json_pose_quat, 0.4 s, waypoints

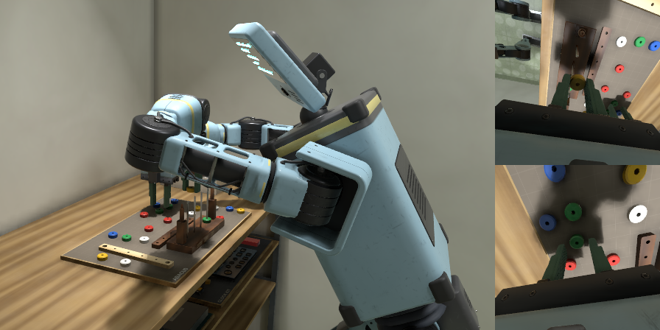R 627 -114 49, 0 0 -100, -100 1 0, 38. L 449 26 168, 1 0 -100, 100 -1 1, 25. Base. Camera -96 1140 573, 32 -91 -26, -94 -34 5
{"right": {"position": [0.627, -0.114, 0.049], "rotation": [0.000, -0.704, 0.710, 0.000], "gripper": 0.038}, "left": {"position": [0.449, 0.026, 0.168], "rotation": [0.002, 0.710, 0.704, 0.004], "gripper": 0.025}, "base": [0.000, 0.000, 0.000]}

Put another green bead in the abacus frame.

{"right": {"position": [0.627, -0.113, 0.049]}, "left": {"position": [0.441, 0.020, 0.166], "rotation": [0.001, 0.710, 0.704, 0.001], "gripper": 0.000}}
